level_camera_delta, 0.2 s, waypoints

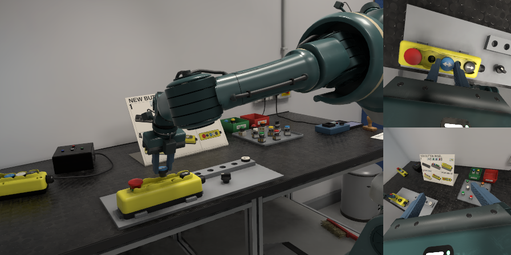R 454 24 1269, -78 44 44, 50 1 87, 110. L -107 337 898, -16 94 29, 88 0 48, 32. Base. Camera 459, -2 24 97, 100 7 0

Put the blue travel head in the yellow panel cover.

R500500500 L500511500500500500489 B500500500
